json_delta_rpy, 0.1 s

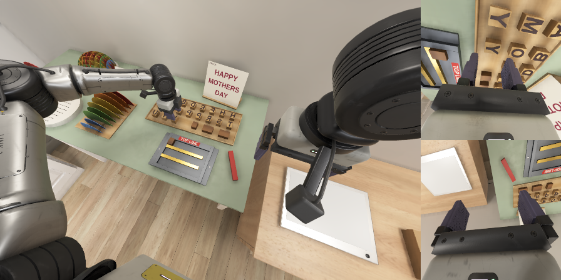R 360 -79 318, 0 0 -100, 0 100 0, 94. L 539 319 74, -1 0 -100, 100 2 -1, 45. Camera 220 23 568, 44 17 -88, 36 -93 0

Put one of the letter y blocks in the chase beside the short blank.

{}
